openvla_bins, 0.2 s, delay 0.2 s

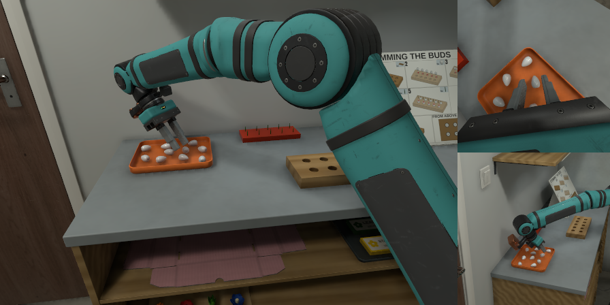R -140 -26 774, 54 83 12, -43 40 -81, 32. Camera 1155, -3 -90 -43

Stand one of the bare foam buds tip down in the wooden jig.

128 136 132 128 128 128 73
